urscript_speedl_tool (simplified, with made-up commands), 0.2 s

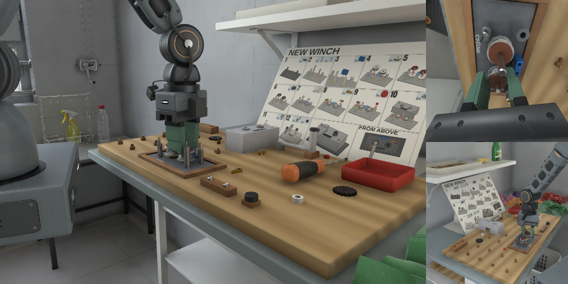R -60 153 623, 0 100 0, 58 0 81, 30. Camera 219, 0 24 97, 100 0 0

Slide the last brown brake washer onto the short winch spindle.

speedl(in_tool([0.000, 0.000, 0.000, 0.00, 0.00, 0.00]), a=5)
rq_move(139)
